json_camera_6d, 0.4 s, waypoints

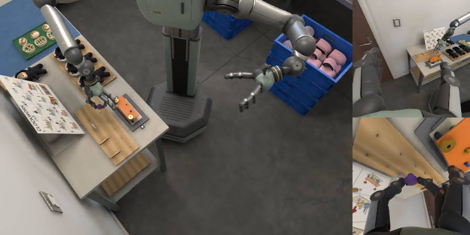R -405 -61 1425, 8 74 67, 100 -5 -6, 22, tips 0 -21 145, 23 82 143, 0 18 146, -23 80 145. L 228 -103 1042, -92 38 11, -28 -82 50, 126, tips 0 76 145, 23 -74 147, 0 -74 147, -23 -74 147. Base. Camera 2175, -1 -42 -91
{"right": {"position": [-0.405, -0.061, 1.425], "rotation": [0.008, -0.674, 0.739, 0.997, -0.052, -0.057], "gripper": 0.022, "thumb": [0.000, -0.021, 0.145], "index": [0.023, 0.082, 0.143], "middle": [0.000, 0.018, 0.146], "ring": [-0.023, 0.080, 0.145]}, "left": {"position": [0.228, -0.103, 1.042], "rotation": [-0.283, -0.425, -0.860, -0.282, -0.820, 0.498], "gripper": 0.126, "thumb": [0.000, 0.076, 0.145], "index": [0.023, -0.074, 0.147], "middle": [0.000, -0.074, 0.147], "ring": [-0.023, -0.074, 0.147]}, "base": [0.000, 0.000, 0.000]}

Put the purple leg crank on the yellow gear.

{"right": {"position": [-0.370, -0.072, 1.421], "rotation": [0.294, -0.634, 0.715, 0.955, 0.231, -0.187], "gripper": 0.007, "thumb": [0.000, -0.009, 0.140], "index": [0.023, 0.079, 0.145], "middle": [0.000, 0.000, 0.139], "ring": [-0.023, 0.079, 0.145]}, "left": {"position": [0.228, -0.103, 1.042], "rotation": [-0.283, -0.425, -0.860, -0.282, -0.820, 0.499], "gripper": 0.126, "thumb": [0.000, 0.076, 0.145], "index": [0.023, -0.074, 0.147], "middle": [0.000, -0.074, 0.147], "ring": [-0.023, -0.074, 0.147]}, "base": [0.000, 0.000, 0.000]}
